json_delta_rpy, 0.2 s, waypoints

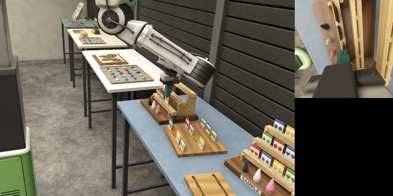R 677 215 117, -1 12 -99, 100 0 -1, 1. Base. Camera 50 -1043 671, 35 86 -38, 93 -36 5

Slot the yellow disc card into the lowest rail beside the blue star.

{"arm": {"position": {"x": -0.2, "y": -1.2, "z": -4.2}, "rotation": {"roll": -1.0, "pitch": -0.1, "yaw": 0.0}, "grip": 0.00}, "base": {"forward": 0.1, "left": 0.0, "turn_left": 0.0}}
